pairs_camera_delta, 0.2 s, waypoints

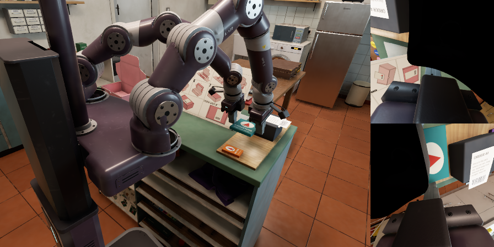R 295 27 877, 16 73 66, 65 -58 49, 0. L 202 -15 945, 14 71 69, -65 59 -48, 0. Base. Camera 551, 4 -87 -50

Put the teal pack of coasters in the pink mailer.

R: position x=-26 y=-35 z=-8 rotation rx=-0.7 ry=-1.0 rz=+1.7 | L: position x=-19 y=-34 z=-14 rotation rx=-1.5 ry=+0.4 rz=+0.2 | base forward=+0 left=+0 turn_left=+0.0
